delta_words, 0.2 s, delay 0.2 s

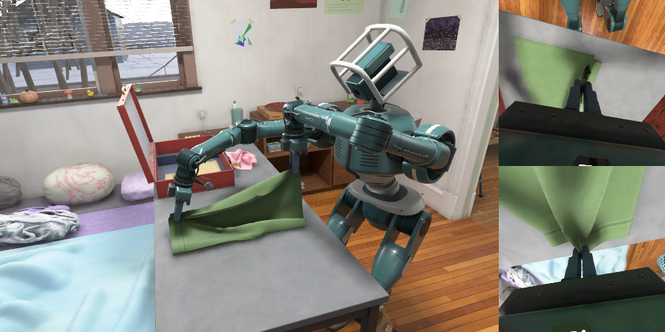R -277 586 933, -29 95 -8, 28 1 -96, 5. L 135 466 1014, 0 100 -1, 27 -1 -96, 8. Base. Camera 666, -2 40 92, 100 5 0

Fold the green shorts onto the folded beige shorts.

R near 1 tipaway 0 close 5 L right 1 tipaway 0 close 4 B499498500
